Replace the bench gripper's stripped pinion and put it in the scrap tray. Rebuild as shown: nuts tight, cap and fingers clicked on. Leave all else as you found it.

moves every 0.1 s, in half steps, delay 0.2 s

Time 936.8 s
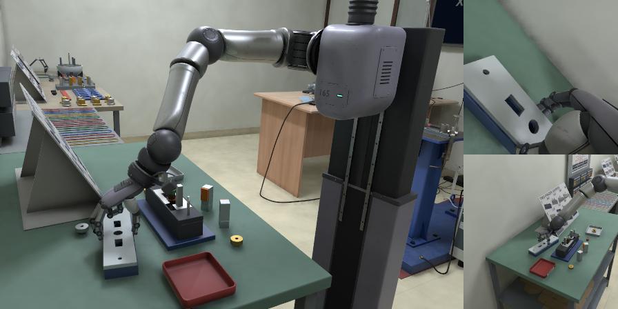C518 R446604425500600500405500470052t513508605i520573605m505573605r492536547e485511488

hold
Rt501516498i499492500m500492499
Rt500499500i500499500m500499500
R502496499t500498500i500501500m500501500
Rt500498500i500503500m500503500
Rt500498500i500504500m500504500
Rt500491500i500508500m500508500r500499502
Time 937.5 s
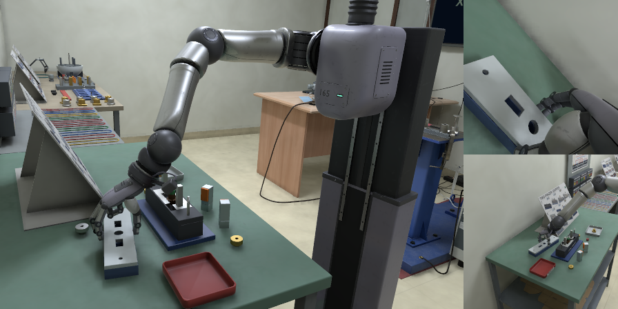C518 R446604425500600500405500470057t513505605i520574605m505574605r492536547e485511488

Rt500492500i500505500m500505500r500499504
Rt500495500i500502500m500502500r500499504
R503496501t500500499r500499505
R503486501t500501500r500499505
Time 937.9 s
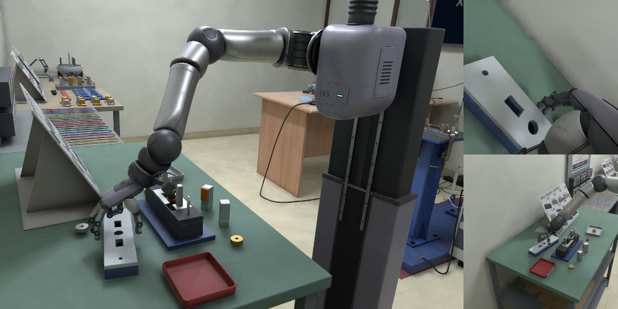C518 R446604425500600500405500470071t513497605i520581606m506581605r492535550e485511488

R503474501t500501500
R502464499
R502462499r500500501
hold
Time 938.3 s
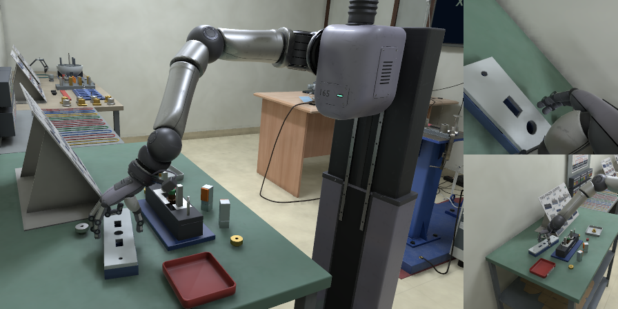C518 R446602425500600500405500470070t513498604i520580606m505580605r492534555e485509489

R504484498
hold
hold
R503498501
